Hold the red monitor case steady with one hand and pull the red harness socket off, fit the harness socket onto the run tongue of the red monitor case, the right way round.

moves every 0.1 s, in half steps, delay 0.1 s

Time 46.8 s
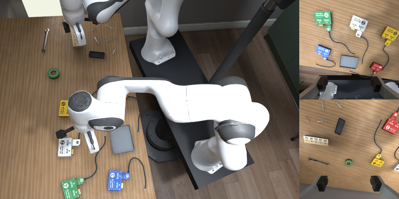C563 R451747450500600500540500409080e557665499 L477748332500600500460500592080e595671332

hold
L504502511499502502500
L512506527499504502500
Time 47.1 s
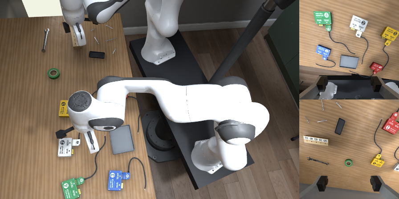C563 R451747450500600500540500409080e557665499 L477748332500600500460500592080e595671332

L523510547498508504500
L531516564499510508500
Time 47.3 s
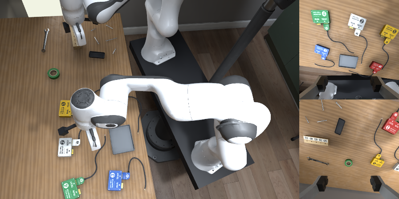C563 R451747450500600500540500409080e557665499 L479749336499600500462500592080e596670332

R508502492502502496500 L540522579499510508500
R520508478502506490500 L544528589499512508500
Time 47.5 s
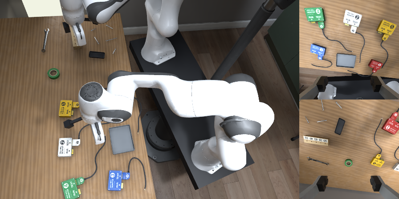C563 R451747450500600500540500408080e557665499 L483751343496600499465499594080e600669334

R535518461504508482500 L543534591499512508500
R547528448506510476500 L545536592499510508500
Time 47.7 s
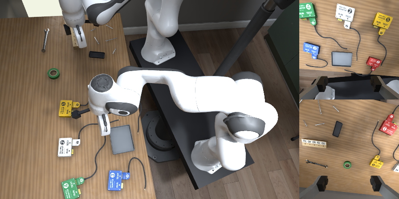C563 R454748446505600501537499407080e556665499 L488754354493600499470499595080e604668335

R556538437506512472500 L543540591499512508500
R563546431506514472500 L544544589499512506500
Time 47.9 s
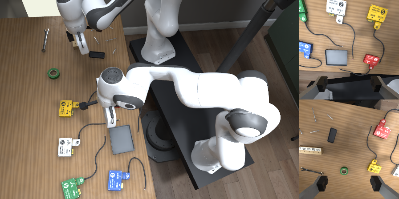C563 R460752440515599503533498406080e553665497 L493759364489599499474499596080e607667337

R563552431506514472500 L541548586499512506500
R561558431507512470500 L539552585499512508500
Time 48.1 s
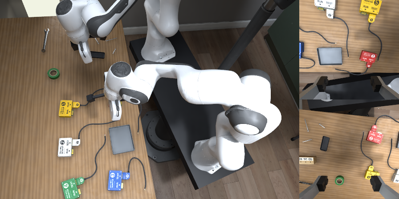C563 R467757433525597504527497404080e549665494 L498763373487599499478498598080e608667338

R557566435507512470500 L540558583499512508500
R555574439504514471500 L539562580499512508500
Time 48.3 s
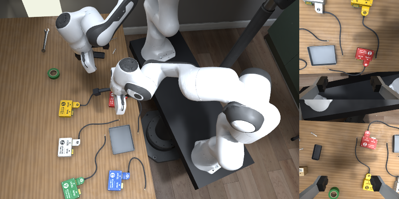C563 R473764425536593505522497403080e544666490 L502769383484599498482499598080e608667340

R551578444504514471500 L537568575499512508500
R547584448506514472500 L532574571499512508500
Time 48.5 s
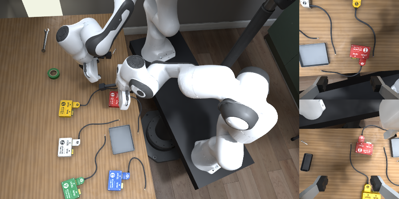C563 R479772418546589504516496401080e538667485 L506777392481598498487499599080e605668342

R539586456506514472500 L529578563499512506500
R531584465504514471500 L525578552499512506500
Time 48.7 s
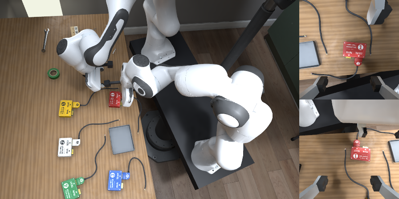C563 R485781413556583505511498401080e531670479 L510785399478598498491500600080e601670344

R524574476503512473500 L518568538499510508500
R516560483503512477500 L513558525499510506500
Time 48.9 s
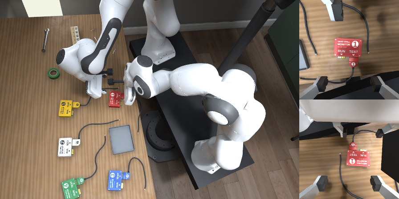C563 R488790409565576503506499400080e523674474 L513793404476597499495500600080e595672346

R508542491502508486500 L508540517500508504500
R502526495501504494500 L501524507
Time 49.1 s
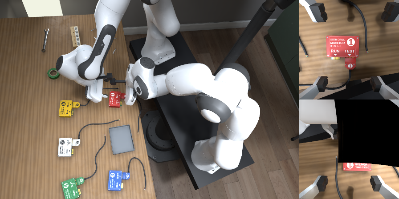C563 R489796408571571501502500400080e518678470 L514799407473596499499500600080e591674348

R503510499499502497500 L499510502
hold
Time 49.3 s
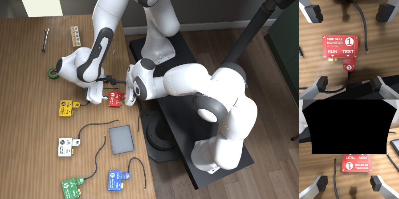C563 R490798407572569501501500400080e515680469 L514801408473596500499500600080e589676349

hold
hold
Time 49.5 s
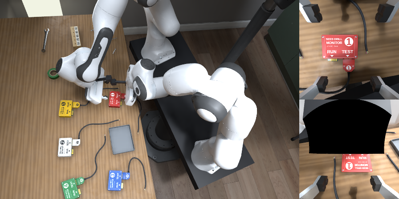C563 R490798407572569500501500400080e515680469 L514801408473596500499500600080e588676350

hold
R506508501500500500460 L500510500500500500492
R513514499500500500460 L498520499500500500478
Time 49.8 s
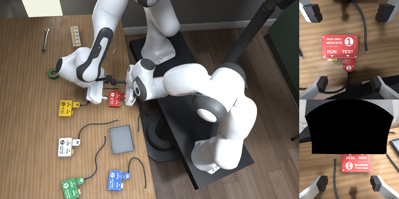C563 R490798407572569500501500400080e515680469 L514801408473596500499500600080e588676350

R521524498500500500460 L496532498
R524528500500500500460 L493536497500500500468
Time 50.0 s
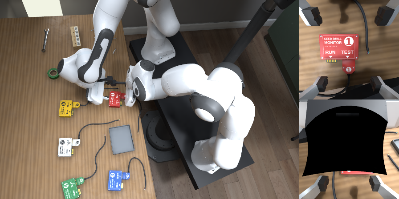C563 R491800407572569500501500400065e515680468 L514804408473596500499500600080e587677350

R524530500500500500460 L494540499500500500500
R520528500500500500464 L494536499502500501479
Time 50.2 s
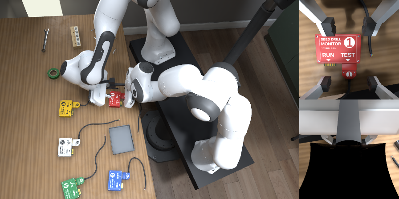C563 R494804407572569500501500400026e514681467 L513808407473596499499500600057e584679351

R515522500 L496528500
R509516500 L496518498
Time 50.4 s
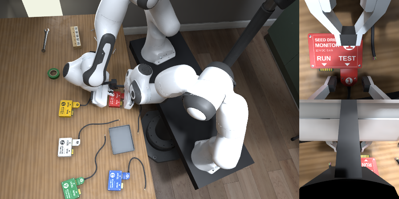C563 R496807407572569501501500400000e514682466 L512812407473596500499500600046e581681353

R506510501
R502508501 L500502500499500502460
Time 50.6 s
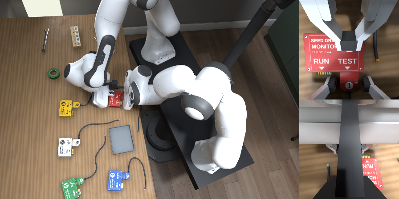C563 R497808407572569500501500400000e513682466 L512814407473596500500500600046e579682354

R500508500 L500500500499500502460
R502508501 L500500500500500500469
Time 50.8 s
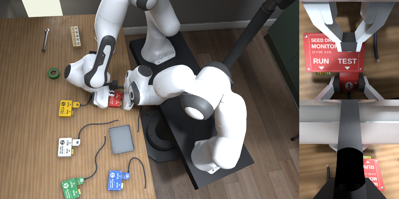C563 R497808407572569500501500400000e513682466 L512814407472596500499500600031e579683354

R502510501
R502512501
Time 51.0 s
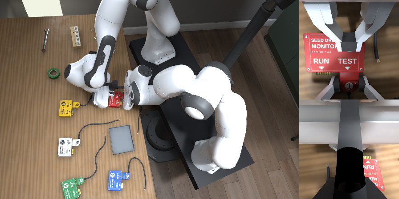C563 R497808407572569500501500400000e513682466 L512814407472596500499500600031e579683354

R502514501
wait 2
L504500502
L506500501
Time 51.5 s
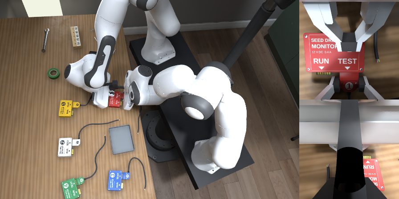C563 R497808407572569500501500400000e513683466 L512814407472596500499500600031e579683354

L511500500
L515500500
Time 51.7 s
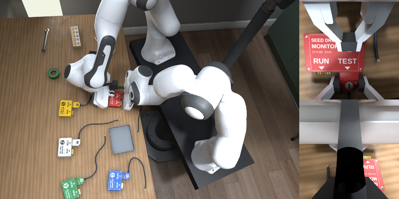C563 R497808407573569500501500400000e513683466 L512814407472596500499500600031e579683354

L519500502
R498514504501500503500 L519500502
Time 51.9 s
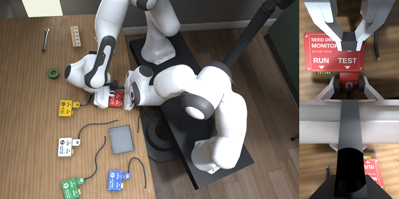C563 R498808407573569501501500400000e513683465 L513814407472596500499500600031e580682354

L519500502
L514500502
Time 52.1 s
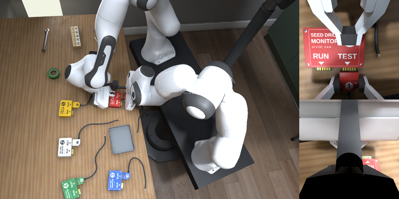C563 R498808407572569501501500400000e513682465 L515814407472596500499500600031e580682354

hold
L503500499
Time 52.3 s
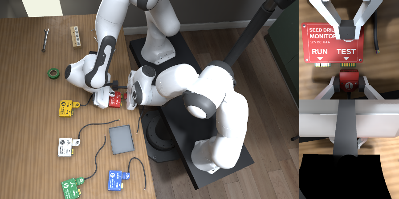C563 R498808407572569501501500400000e513682465 L516814407472596500500500600031e581681354

hold
hold
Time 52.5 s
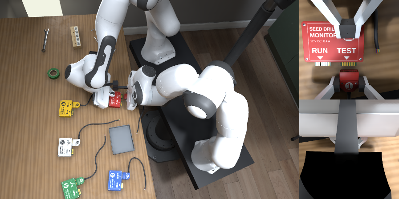C563 R498808407572569501501500400000e513682465 L517814407472596500500500600031e581681354

hold
R499502502 L500502496
R498492499501500503540 L500502489
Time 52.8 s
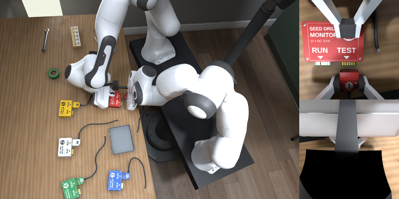C563 R498808407572569501501500400000e513682465 L517814407472596500500500600031e581681354

R488488488499500513500 L501500478
R473492477499502522500 L500498470
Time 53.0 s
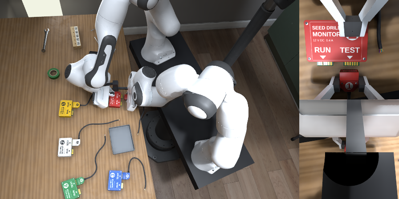C563 R497808407571570501501500400000e514682466 L517814406472596500500500600031e581681354

R466504474500502515500 L499500462
R467516477 L499502462
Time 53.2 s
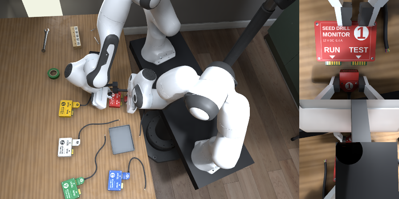C563 R494807404565576500500500400019e516681466 L517814402472596500500500600031e582680353

R478524481 L496500470
R492524488 L495500481
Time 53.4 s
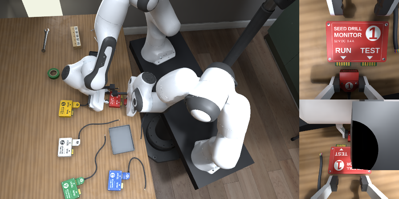C563 R490809401564576500500500400040e514683464 L516814398472596500500500600031e582680351

R501518494 L498500490
R503510497 L499500497
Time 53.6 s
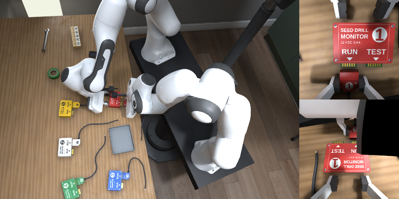C563 R490812400565576500500500400040e512685463 L516814396472596500500500600031e582680351

R505504498
R503502499
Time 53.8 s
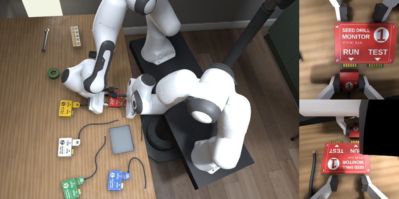C563 R490813400564576500500500400040e511686462 L516814396472596500500500600031e582680350

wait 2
L497500501
R503500499 L496500500
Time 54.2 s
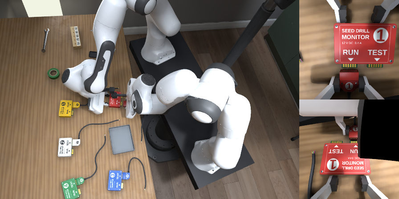C563 R491813400564576500500500400040e511686462 L516814396472596500500500600031e582680350

L496500500
L494500499
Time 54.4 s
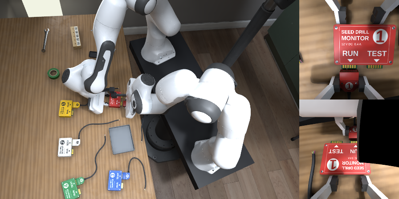C563 R491813400564577500500500400040e511686462 L515814396472596500500500600031e582680350

R504500502 L491500500
R506502501 L489500500
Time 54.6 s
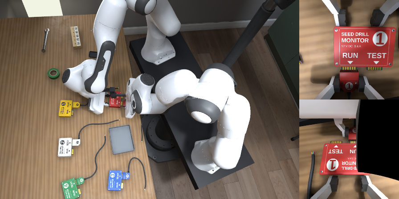C563 R491813400564577500500500400040e511686462 L515814396472596500500500600031e582680350

R511504500 L486500498
R515506500 L481500498
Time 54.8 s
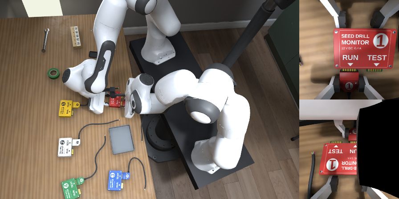C563 R491813400564577500500500400040e512685462 L514814396472596500500500600031e581680350

R520506500 L478500499
R522506499 L477500498
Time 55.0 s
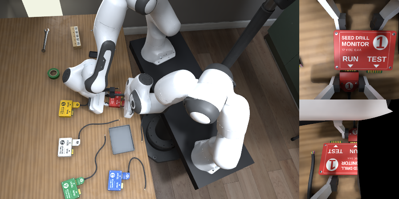C563 R491813400564577499499500400040e512685462 L513814396473596500500500600031e581680350

R522506499 L481500498
hold
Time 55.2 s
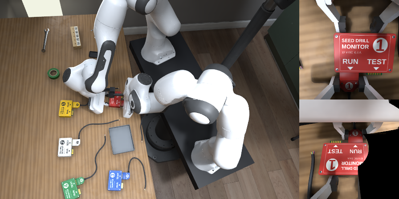C563 R491813400563577499499500400040e512685462 L512814396473596500500500600031e580680350

R518504499 L487500499
R513502499 L495500498
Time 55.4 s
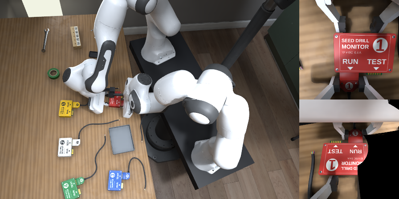C563 R491813400563577499499500400040e512685462 L512814396473596500500500600031e580681350

R507500499 L501500498
R501500498 L504500500
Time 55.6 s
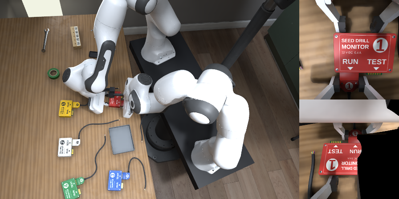C563 R491813400564577499499500400040e512685462 L513814396473596500500500600031e581680350

R497500501 L503500499
hold
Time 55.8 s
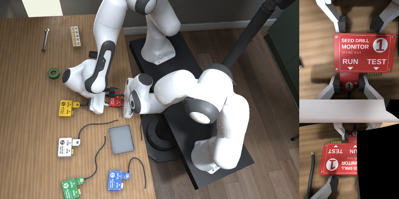C563 R491813400564577500500500400040e512686462 L513814396472596500500500600031e581680350

hold
hold
